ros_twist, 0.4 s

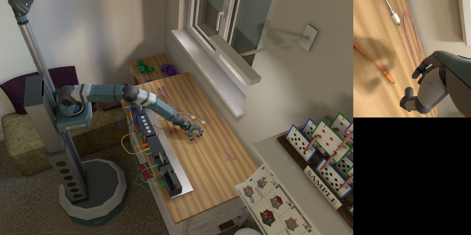R 790 -198 844, 12 -42 -90, 96 27 0, 13, tips 17 27 106, 17 67 108, 7 43 74. Base. Camera 282 -1234 2351, 21 63 -75, 96 -28 4

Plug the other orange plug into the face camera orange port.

twist: {linear: {x: 0.006, y: 0.010, z: -0.038}, angular: {x: 0.03, y: -0.01, z: 0.00}}
gripper: {position: 0.013}
thumb: {thumb_x: 0.000, thumb_y: 0.000, thumb_z: 0.000}
index: {index_x: 0.000, index_y: 0.000, index_z: 0.000}
middle: {middle_x: 0.000, middle_y: 0.000, middle_z: 0.000}
cmd_vel: {linear: {x: 0.000, y: 0.000}, angular: {z: 0.000}}
